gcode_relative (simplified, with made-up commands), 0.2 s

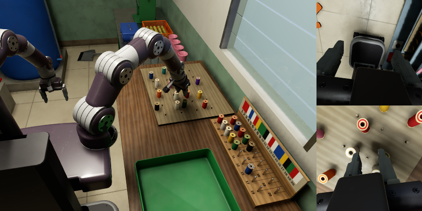R 406 -618 106, 26 -33 -91, -78 -63 1, 34. L 515 51 55, 0 0 -100, 0 -100 0, 94. Base. Camera -461 -263 862, 71 -18 -68, -21 -98 5

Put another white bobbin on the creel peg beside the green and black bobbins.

T1 G91 G1 X27.0 Y8.5 Z-5.5 A0.0 B-0.1 C2.8 S34.3
